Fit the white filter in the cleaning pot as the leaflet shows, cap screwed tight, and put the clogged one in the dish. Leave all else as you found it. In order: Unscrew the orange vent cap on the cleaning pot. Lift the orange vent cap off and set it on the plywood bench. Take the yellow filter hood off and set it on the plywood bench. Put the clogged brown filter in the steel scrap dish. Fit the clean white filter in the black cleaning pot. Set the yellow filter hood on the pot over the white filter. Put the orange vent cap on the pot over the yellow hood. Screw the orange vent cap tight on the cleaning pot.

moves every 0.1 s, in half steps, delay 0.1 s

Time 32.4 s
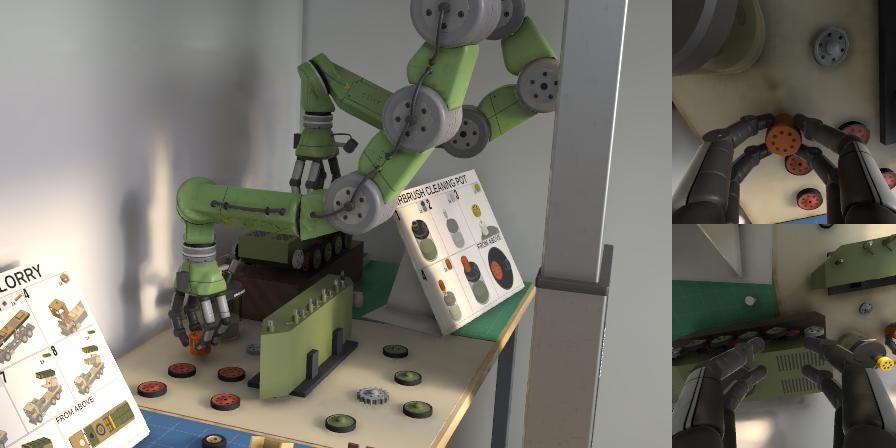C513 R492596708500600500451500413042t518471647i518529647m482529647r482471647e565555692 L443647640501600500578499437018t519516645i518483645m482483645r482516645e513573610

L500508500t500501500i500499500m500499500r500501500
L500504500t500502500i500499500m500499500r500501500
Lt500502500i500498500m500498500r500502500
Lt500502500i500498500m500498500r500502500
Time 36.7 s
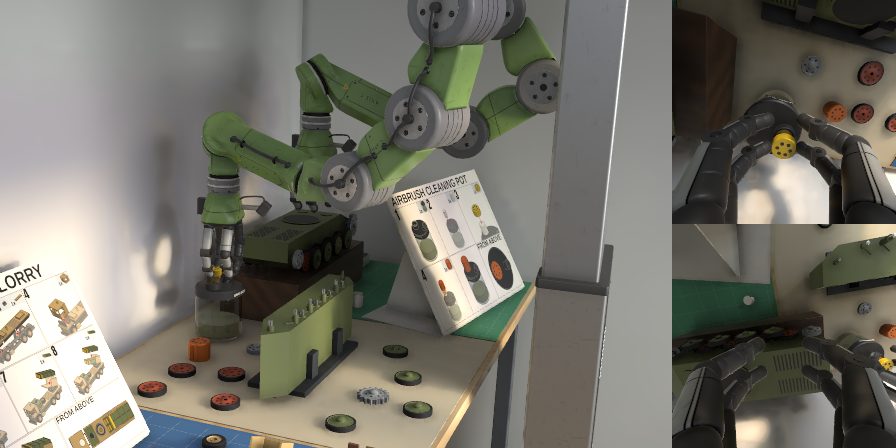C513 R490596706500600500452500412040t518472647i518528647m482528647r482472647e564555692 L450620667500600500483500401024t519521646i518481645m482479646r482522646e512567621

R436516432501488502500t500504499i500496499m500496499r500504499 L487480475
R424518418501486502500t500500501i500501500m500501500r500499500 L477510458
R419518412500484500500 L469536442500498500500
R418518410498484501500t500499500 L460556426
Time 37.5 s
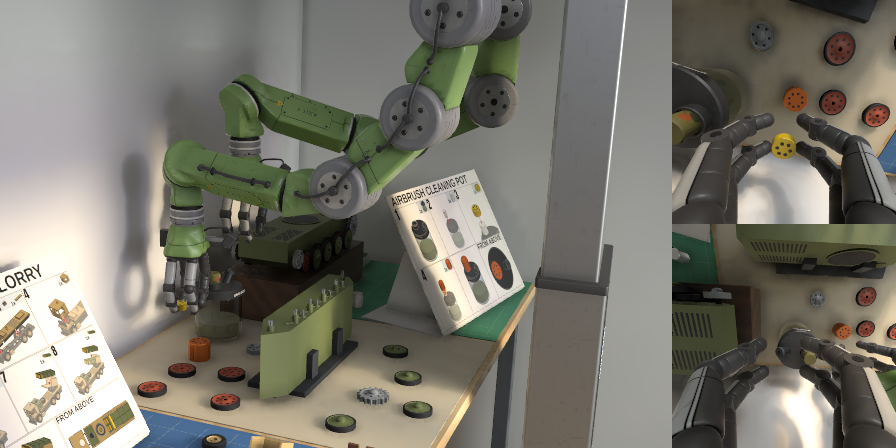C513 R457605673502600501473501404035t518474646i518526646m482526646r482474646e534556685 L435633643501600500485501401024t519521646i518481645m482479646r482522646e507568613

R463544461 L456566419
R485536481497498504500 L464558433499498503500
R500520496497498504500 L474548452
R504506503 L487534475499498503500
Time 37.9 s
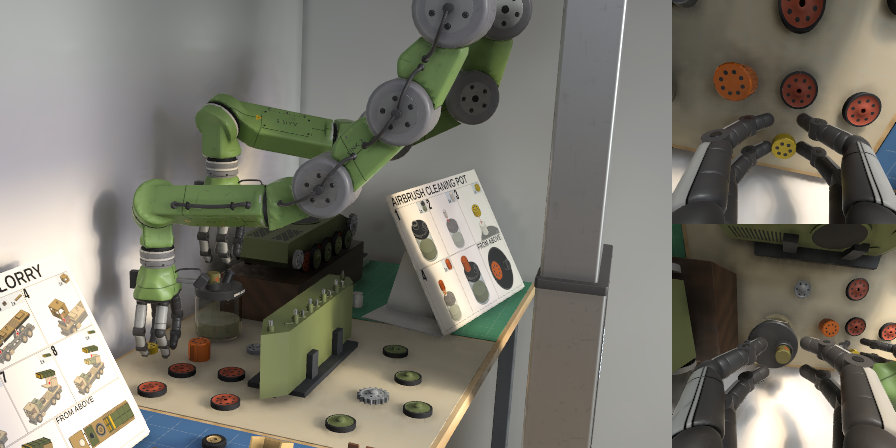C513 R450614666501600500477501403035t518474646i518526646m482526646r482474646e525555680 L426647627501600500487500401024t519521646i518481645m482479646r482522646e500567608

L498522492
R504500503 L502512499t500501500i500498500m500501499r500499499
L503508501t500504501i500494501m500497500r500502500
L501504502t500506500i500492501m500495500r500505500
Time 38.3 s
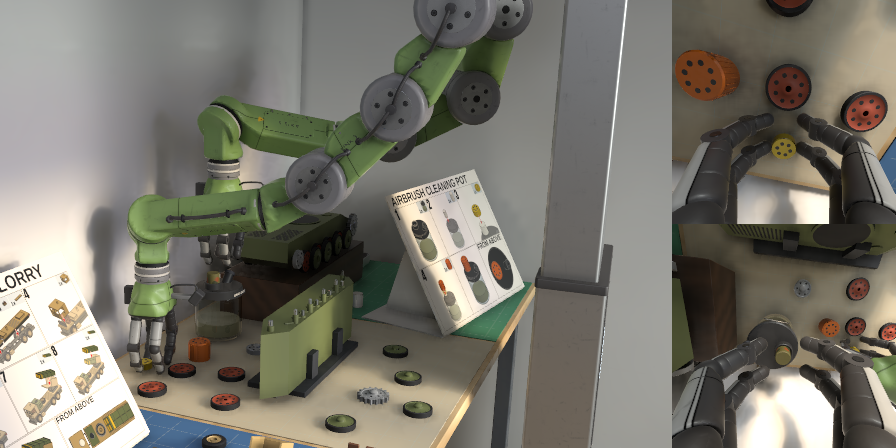C513 R450614666500600500477500403035t518474646i518526646m482526646r482474646e526556680 L425652625500600500487500401025t519522646i518480645m482478646r482522646e497565608

Lt500505501m500495501r500505501
Lm500495501
Li500497501m500496501r500503501
Li500499501m500496501r500503501
hold
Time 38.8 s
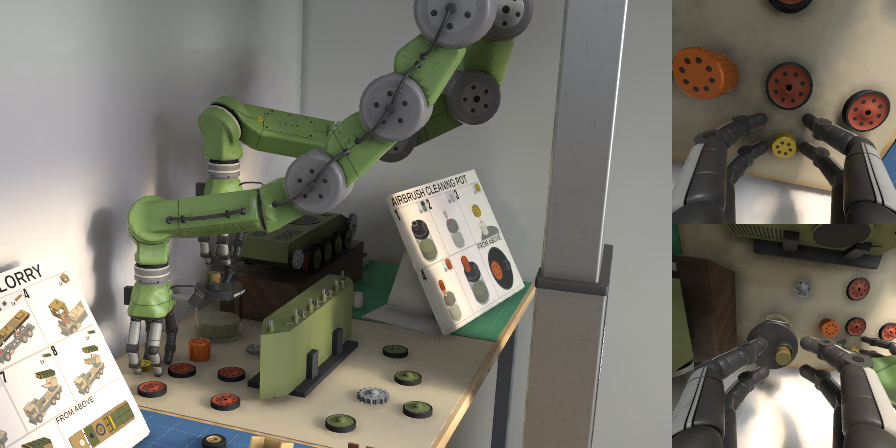C513 R450614666500600500477500403035t518474646i518526646m482526646r482474646e526556681 L425652625500600500487500401038t519527647i518473646m482474647r482526647e496565608

Lr500503500
R502498504 Li500499500m500497500
hold
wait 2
R502510504i500499500m500499500r500501500 Lm500499500
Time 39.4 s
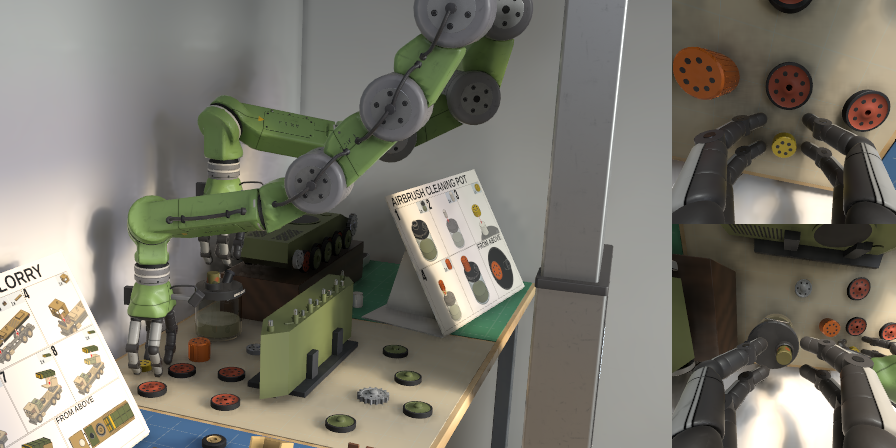C513 R450614666500600500477500403035t518474646i518526646m482526646r482474646e526556681 L425652625500600500487500401038t519527647i518473646m482471647r482528647e496565608

R502524504t500503499i500495499m500495499r500505499 Lt499500499r500500501
R502532504t500502500i500499500m500499500r500501500 Lm500500501
R501534502t500502500i500498500m500498500r500502500 Lm500501500r500499500
R501528502t500502500i500497500m500497500r500503500
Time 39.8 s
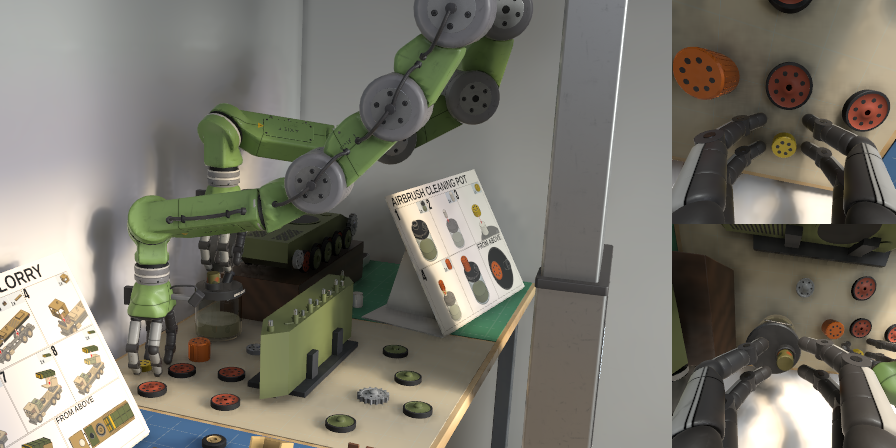C513 R450619667500600500477500403031t518476646i518523646m482523646r482477646e526557681 L425652625500600500487500401038t518527646i518473647m482471647r482528647e496565608

R503518501t500503501i500496501m500496501r500504501 Lt501500501m500502500
R503510501t500508501i500492501m500492501r500508501 Lr500499500
Rt500501500i500499500m500499500r500501500 Lm500502500
Rt500502498i500496498m500495498r500504498 Lr500498500
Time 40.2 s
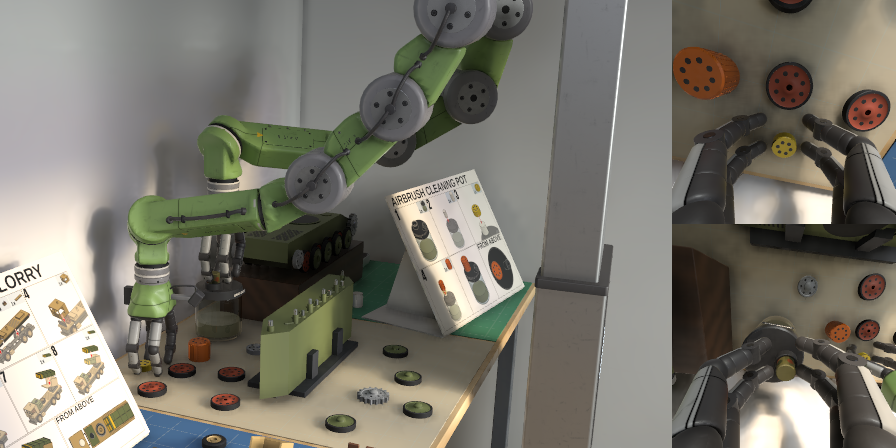C513 R450623667500600500477500403023t518480647i518520647m482520647r482480647e526559681 L425652625500600500487500401038t519527647i518473646m482472647r482528647e496565608

Rt500500499m500496498 Lm500502500
Rt500505500i500494499m500493499r500506499 Lm500502500
Rt500504500m500493499
Ri500497500 Lt499500499
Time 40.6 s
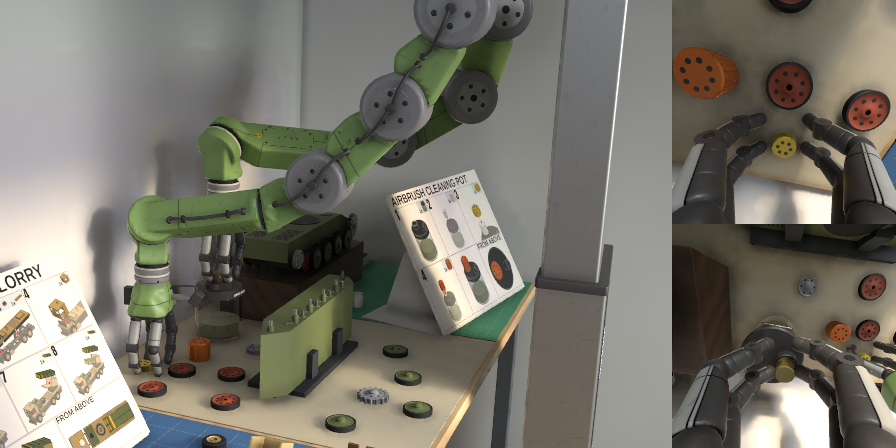C513 R450623667500600500477500403016t518483646i518515645m482519646r482482646e526559681 L425652625500600500487500401038t519527647i518473647m482473647r482527647e496565608

hold
hold
hold
Lt501500501
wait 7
Lt499500500
Lt499500500
Lt499500499
hold
hold
Lt501500501
Lt501500501
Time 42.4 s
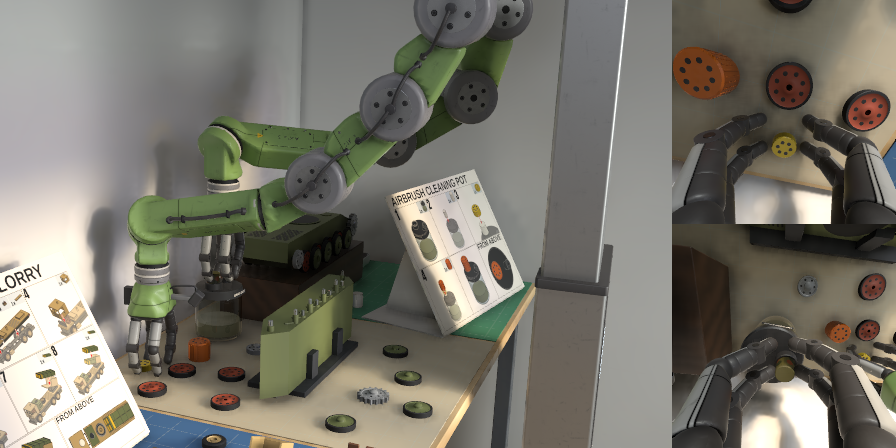C513 R450623667500600500477500403011t518486646i518512645m482518647r482482647e526559681 L425652625500600500487500401038t518527647i518473647m482473647r482527647e496565608

hold
hold
Li500500501
hold
hold
Lm500499500
Lm500499500r500501500
hold
hold
Li500499500
hold
hold
hold
hold
Lt500500499
hold
hold
hold
hold
hold
hold
hold
hold
hold
hold
hold
hold
hold
hold
hold
hold
hold
Li500499500
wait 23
Li500500501
hold
R501490502 L504492500t500502501i500497501m500498500r500503501
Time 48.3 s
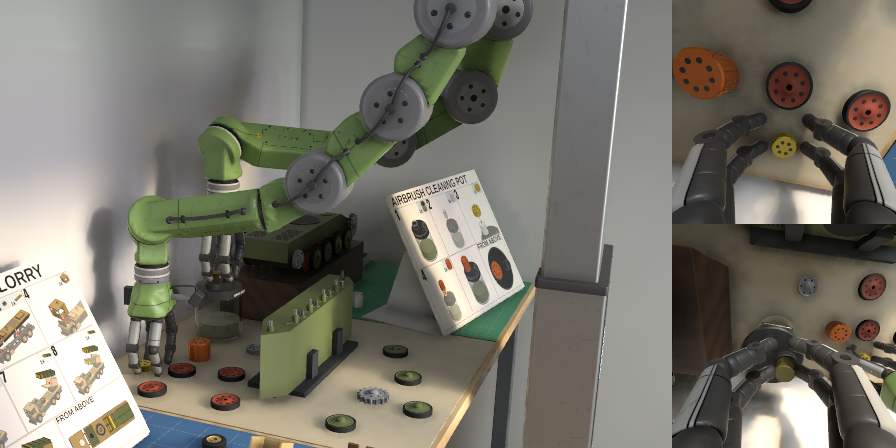C513 R450623667500600500477500403011t518486646i518512645m482518647r482482647e526559681 L425652625500600500487500401038t519527646i518473647m482473647r482527647e496565608

R501472502 L504474500r500502500
R507452508 L504446503i500498500
R515434524e509480509 L510416506500502500500e506504499
R526426548500502500500 L524398514i500500499
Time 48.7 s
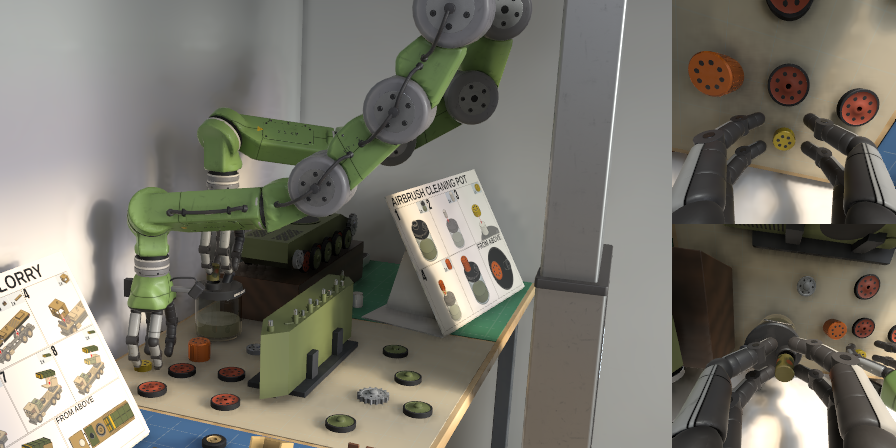C513 R450618667500600500477500403011t518486646i518512645m482518647r482482647e527558681 L425647625500600500487500401042t519529647i518471647m482471647r482529647e499566607

R538428575 L542394527500504500500
R548438592502504499500 L564408543499506498500t500498499i500503499m500502499r500498499
R550446600 L581428557499508498500t500495499i500507499m500506499r500494499
R552456604501504497500 L593450563499510498500t500499500i500501500m500501500r500499500
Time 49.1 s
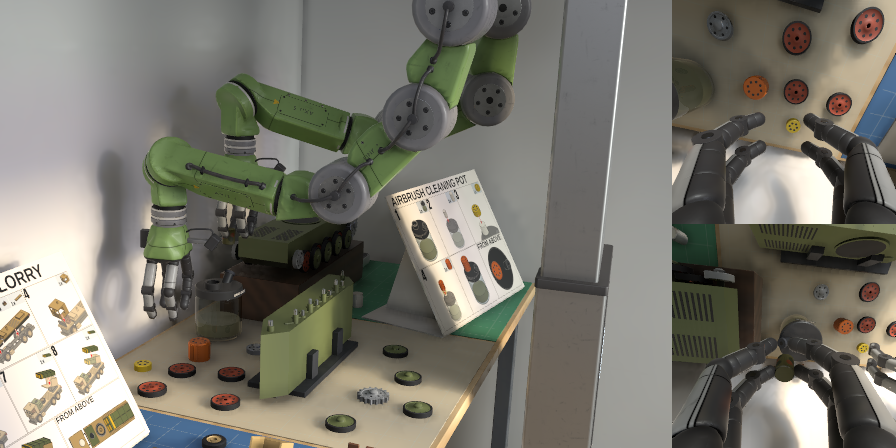C513 R457603681499600500476499403011t518486646i518512645m482518647r482482647e534555687 L433626630499600501484500401041t519528647i518471646m482472646r482528646e508569607

R553468607501504497500 L599466569498512496500t500497499i500504499m500504499r500496499
R556478608501504497500 L602476570498512496500t500500501i500499501m500499501r500500501
R557486610 L602480572501512497500
R559490609502504499500 L602480572501512497500t500501501m500499501r500501501
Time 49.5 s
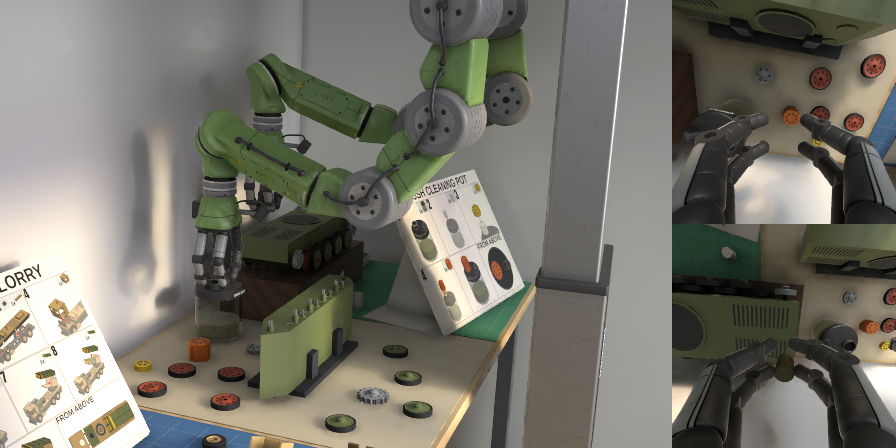C513 R469596704499600499473499404011t518486646i518512645m482518647r482482647e543554694 L454617645499600500477499403034t519525646i518475646m482475646r482525646e521572609

R559496609e531488524 L599480574501512497500e521502505
R559500609501504497500 L594482581501510497500
R559502609 L589484586501510497500
R557504610502504499500 L584484593500512496500
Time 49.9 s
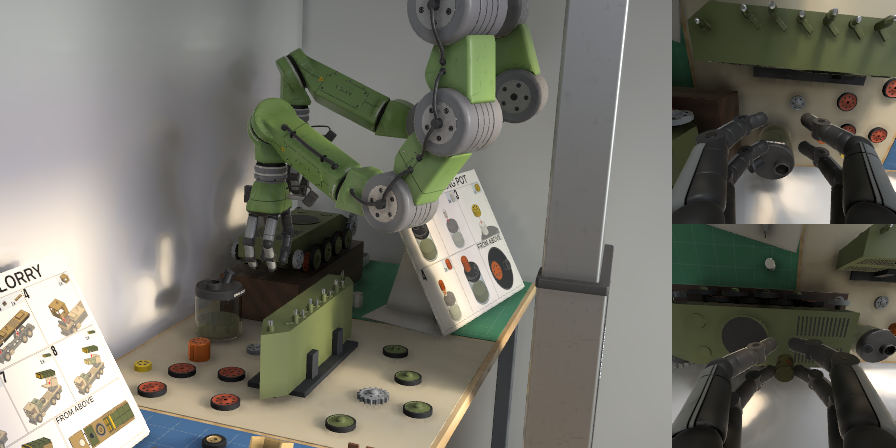C513 R481595727499600499471499404011t518486646i518512645m482518647r482482647e551552700 L474613661499600500469500405036t519526647i518474647m482474647r482526647e529573610

R559504609 L577484597500512491500
R559504609502504499500 L571486602500512487500
R558504607 L562488607499512485500
R558506607502502499500 L555490611499512482500
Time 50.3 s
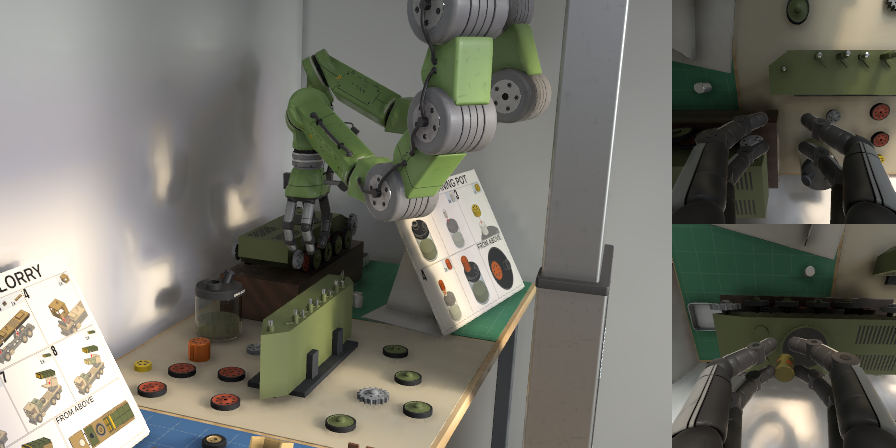C513 R494596751499600499468499405011t518486646i518512645m482518647r482482647e554551706 L491610681504600499461500408036t519526647i518474647m482474647r482526647e529570620

R558512607504504498500 L549494612499510482500e478458589
R555522607 L547504613499510485500
R552532604503502501500 L549522608501510488500
R547542595503504501500 L550540589501510493500
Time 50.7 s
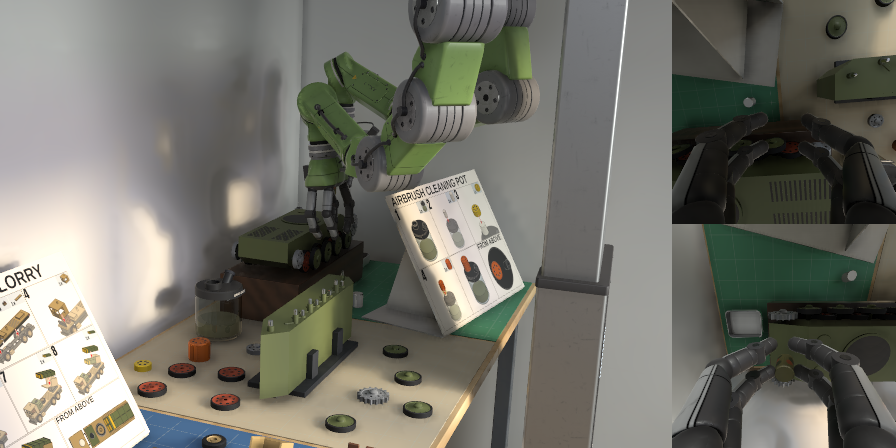C513 R506599774500600499466499406011t518486646i518512645m482518647r482482647e554550716 L503609706516599495454503411036t519526647i518474647m482474647r482526647e525561640

R539552581 L548558563502508495500
R531558565 L542570536
R521566552503502501500 L537578514504502498500
R514572543 L533580498504502500500
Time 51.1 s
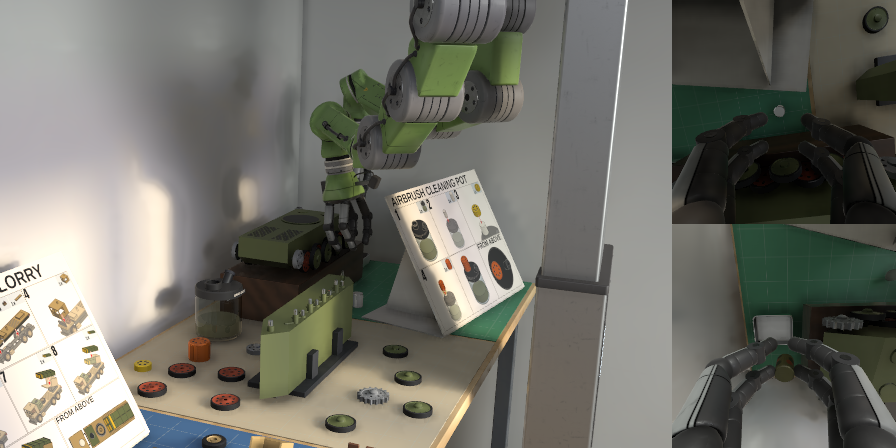C513 R514610793500600499465499406011t518486646i518512645m482518647r482482647e553552726 L513621721520598492449503414036t519526647i518474647m482474647r482526647e525556652

R508580532 L526576488e510518497
R503580523e491510525 L518560488
R499574514 L513536491
R495558507 L506514494
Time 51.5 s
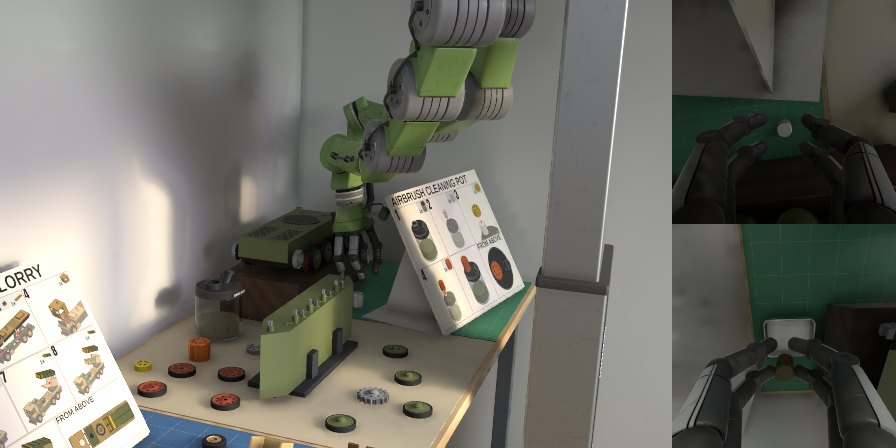C513 R516627801500600499464499407011t518486646i518512645m482518647r482482647e552555733 L518637720520598493448504415036t519526647i518474647m482474647r482526647e528558652

R497536499
R498514496
hold
R501498497
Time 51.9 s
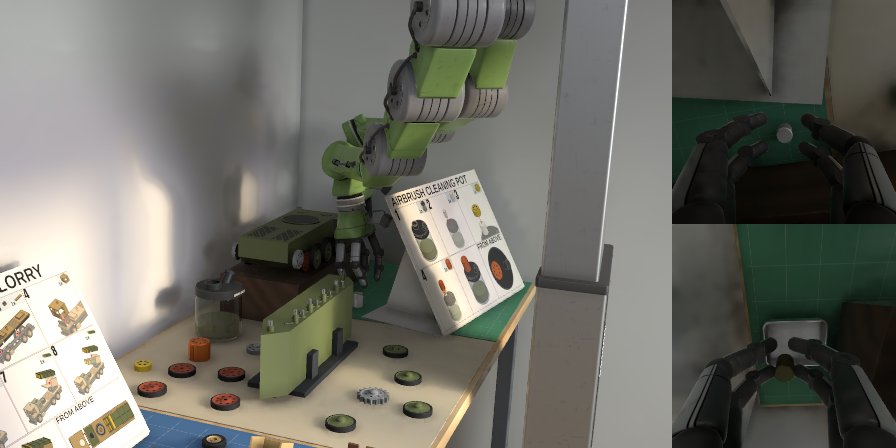C513 R516636802500600500464500407011t518486646i518512645m482518647r482482647e551556735 L519639719520598494448505415036t519526647i518474647m482474647r482526647e528559651

hold
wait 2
R501498497
hold
R501496493 L502498495
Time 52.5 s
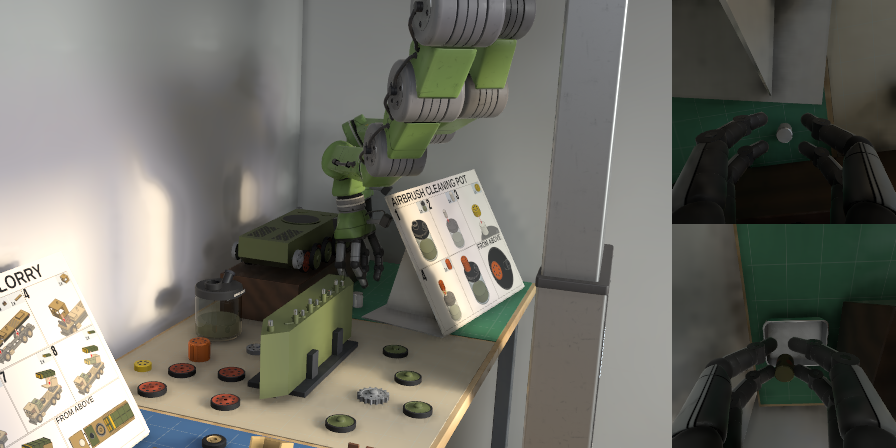C513 R516636803500600500464500407011t518486646i518512645m482518647r482482647e551556735 L519639719520598494448505415036t519526647i518474647m482474647r482526647e528559651

hold
hold
hold
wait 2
R501498497
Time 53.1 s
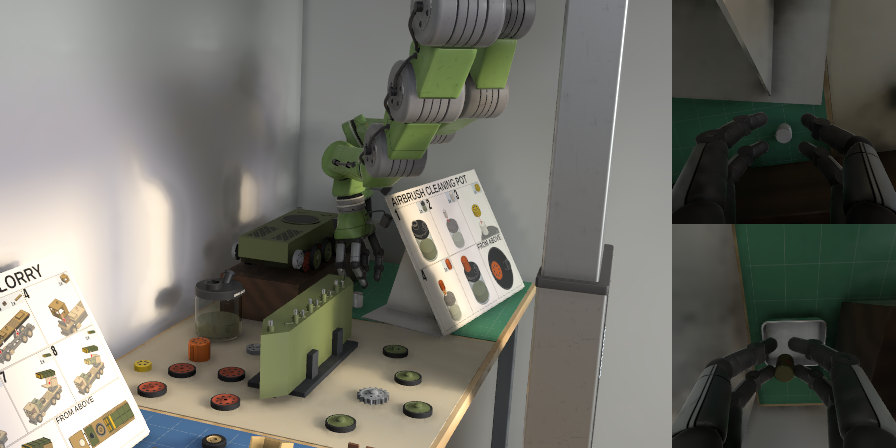C513 R516636802500600500464500407011t518486646i518512645m482518647r482482647e551556735 L519639719520598494448505415036t519526647i518474647m482474647r482526647e528559651

hold
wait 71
R500510491 L503508496t500498500i500501500m500501500r500499500
R500526487 L503520496t500495498i500507498m500506498r500494498
R501536488 L505528497t500498500i500503500m500502500r500498500
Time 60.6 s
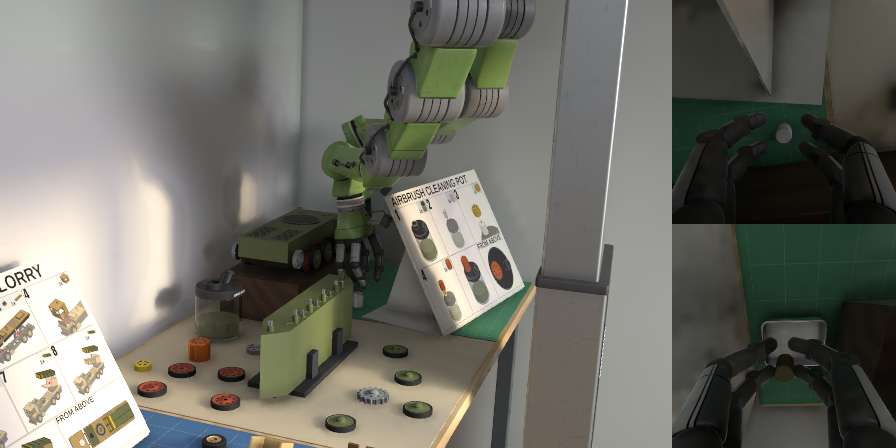C513 R515637802500600500464500407011t518486646i518512645m482518647r482482647e551557735 L519640719520598494448505415036t519526647i518474647m482474647r482526647e528559651

R501540493 L507530496t500496499i500505499m500504499r500496499
R500536496 L506526494t500499501i500501501m500500501r500500501
R501524497m500494498 L504516495t500494500i500506500m500506500r500494500
R503510496t500498500i500503500m500497498r500503498 L503506496t500496500i500504500m500510500r500490500
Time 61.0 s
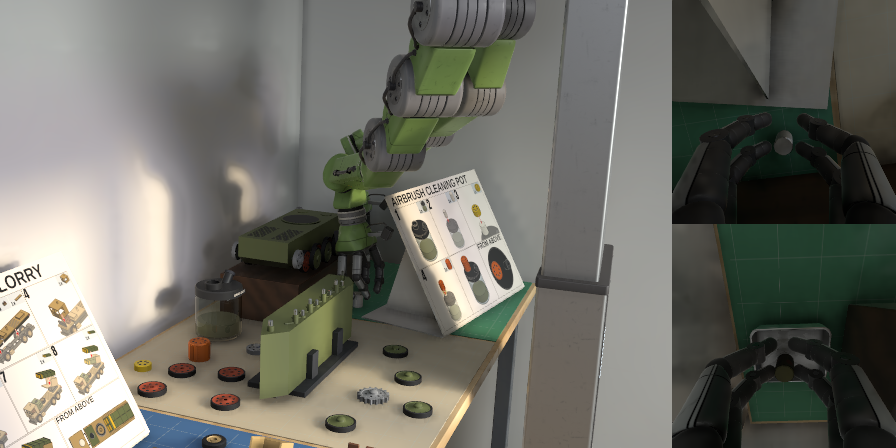C513 R515646800500600500464500407011t518486646i518512645m482518647r482482647e550558735 L520647719520598493448505415026t519521646i518479646m482478646r482522646e528557653

Rt500494500i500508501m500502499r500498499 L503502496t500495500i500505500m500504500r500495500
Rt500491501i500511502m500505500r500494500 Lt500495500i500505500m500499500r500501500
Ri500509501m500505500 Lt500495500
Lt500499499i500503499m500506498r500494498
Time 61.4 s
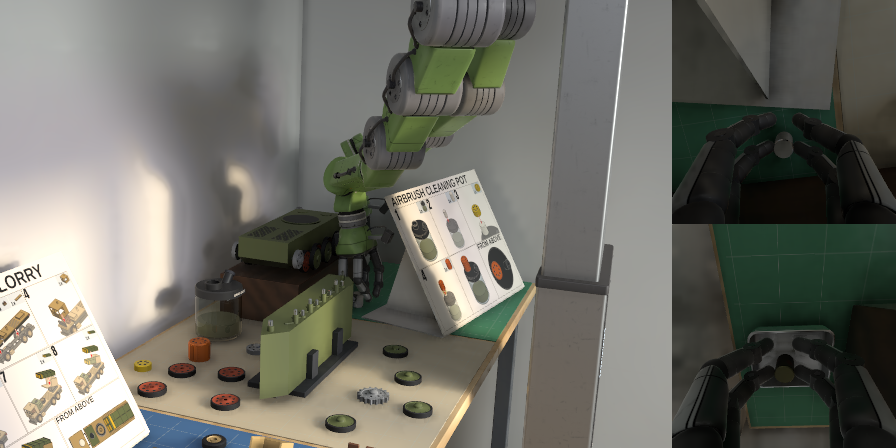C513 R515648800500600500464500407023t518480646i518519646m482520646r482480646e550558736 L520648719520598494448505415015t519515647i518484647m482481647r482519647e528556654

Ri500502500 Lt500500499i500503498m500508498r500492498
Lt500499499i500503498m500509498r500491498
Li500502499
hold
hold
